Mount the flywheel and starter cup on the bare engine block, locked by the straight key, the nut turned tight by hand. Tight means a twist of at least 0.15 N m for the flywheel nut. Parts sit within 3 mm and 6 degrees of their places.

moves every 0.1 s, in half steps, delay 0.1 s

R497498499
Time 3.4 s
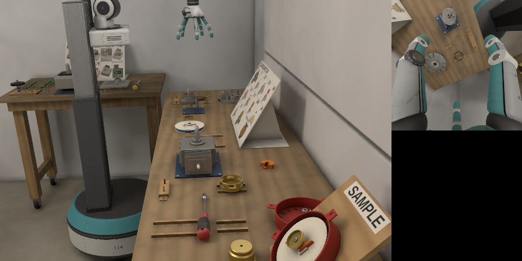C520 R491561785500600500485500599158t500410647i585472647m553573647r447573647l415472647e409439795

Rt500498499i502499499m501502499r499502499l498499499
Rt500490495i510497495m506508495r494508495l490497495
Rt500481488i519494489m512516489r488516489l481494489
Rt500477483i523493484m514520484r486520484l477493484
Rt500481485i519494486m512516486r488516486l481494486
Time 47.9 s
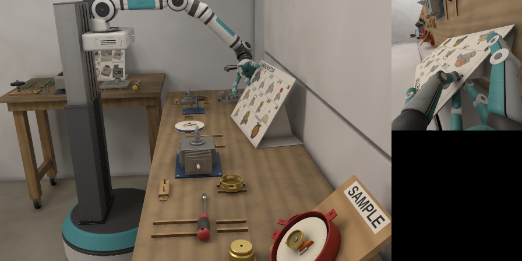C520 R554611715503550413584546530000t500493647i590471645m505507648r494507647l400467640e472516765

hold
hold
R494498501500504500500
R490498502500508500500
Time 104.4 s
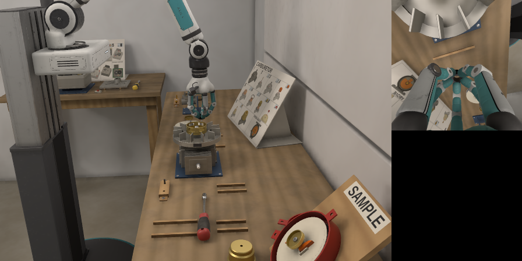C520 R494614623501600500459500591017t500483645i516495644m510513644r491513644l484496645e441463623

R487446414498450501500
R485458408501454502500
R486470405500458500500
R486486407498466501500
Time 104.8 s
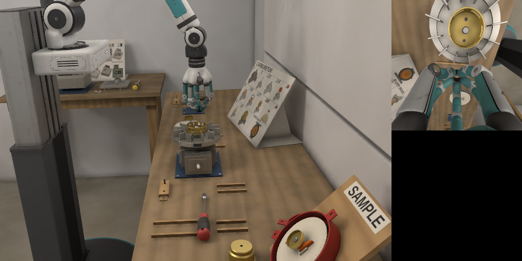C520 R492604604500600500429500571017t500483645i516495644m510513644r491513644l484495645e434457614

R487500414498474501500
R491520436500484500500
R493534461500492500500
R496532482
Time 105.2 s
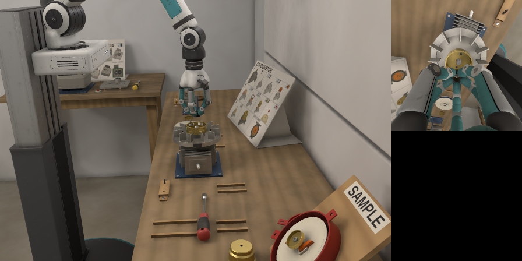C520 R490606588500600501418500558017t500483645i516495644m510513644r491513644l484495645e435460606

R498522495i472507479l528506479
R496510502
R496502502
hold
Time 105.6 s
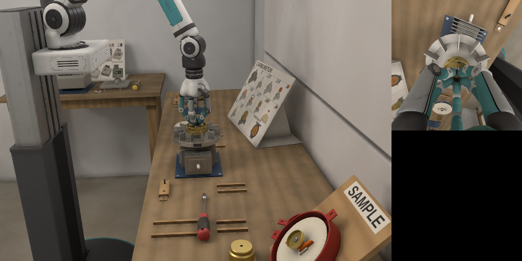C520 R490610586500600500418500557017t500483645i516495644m509513644r491513644l484495645e437462605

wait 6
Ri472506479m485478481r514480484l528506479
R497498499499500498500
R498502501497500497500
R498504501493500494500
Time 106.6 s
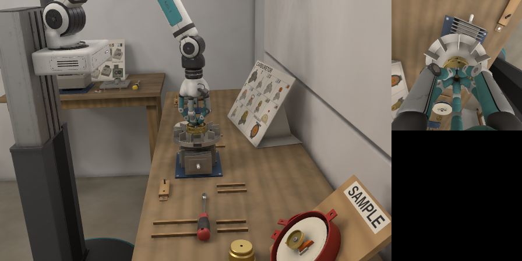C520 R490610586501600499418502557017t500483645i516495644m509513644r490513644l484495645e437462605

R498508501491500495500
R498508501493500494500
R498510501
R497508499
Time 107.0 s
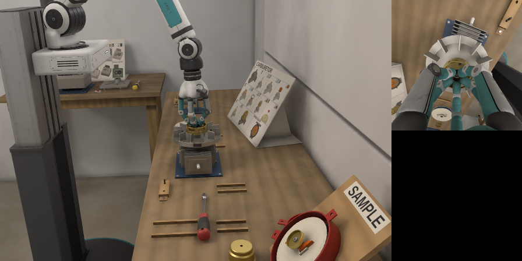C520 R490613587505600494418507557017t500483645i516495644m509513644r490513644l484495645e437462606

R497504499
hold
hold
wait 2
Rt500511494i484503491m492488492r507490494l516503491
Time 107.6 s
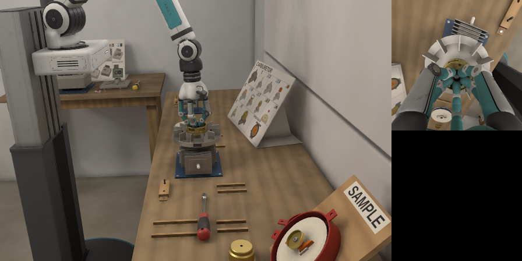C520 R490613586505600494418507557017t500483645i516495644m509513644r490513644l484495645e438463606

Rt500501500i499500500m500499500r500499500l501500500
Rt500499500i501500500m500501500r500501500l499500500
hold
Rt500500499i500500499m500500499r500500499l500500499
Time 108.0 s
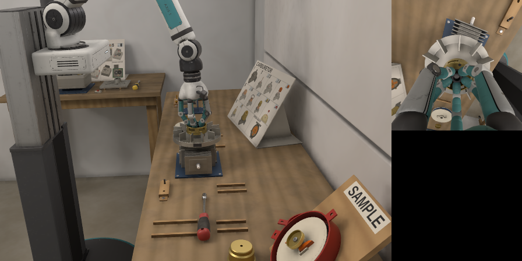C520 R490613586505600494418507557021t500480646i518495645m511515645r489515644l482495646e438463606

hold
R499496498503500503500
R499490498508500507500
R499490498510500507500i499500499
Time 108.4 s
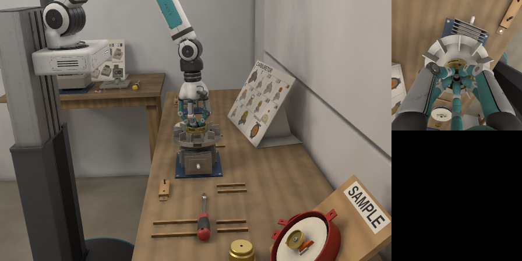C520 R490613586502600497418503557022t500480645i519494645m511515645r489515644l482494645e438463605

R499494498l501500499
Rt500501499
Ri498500499
Rm499499499
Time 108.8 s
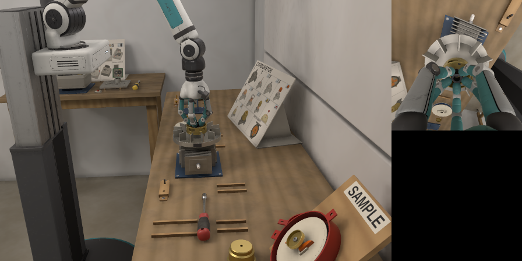C520 R490612586501600499418501557022t500480645i518494645m511515645r489515644l482494645e438463605

Rl502500499
Ri498500500r501499499l502500500
hold
hold
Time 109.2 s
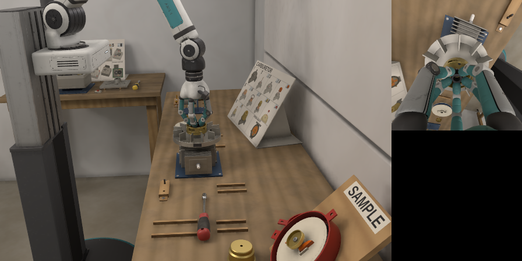C520 R490612586501600499418501557021t500480645i518494645m511515644r489514644l482494645e438463605

Rm500498499
hold
R498498501l502500499
Ri498501499m499499500
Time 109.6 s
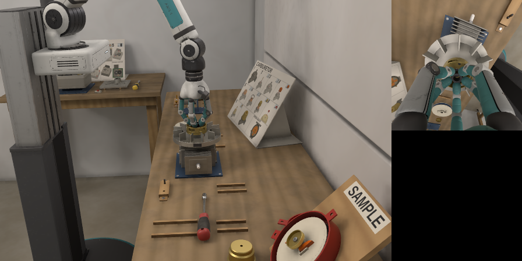C520 R490612586501600499418501557021t500480645i518494645m511514644r489514644l482494645e438463605

hold
hold
Rt500502500l502501499
Ri497501498
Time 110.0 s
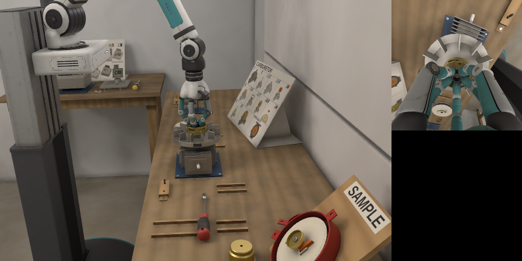C520 R490612586501600499418501557021t500480645i518494645m511514645r489514644l482494645e438463605

hold
hold
Rt500501499l502500498
hold
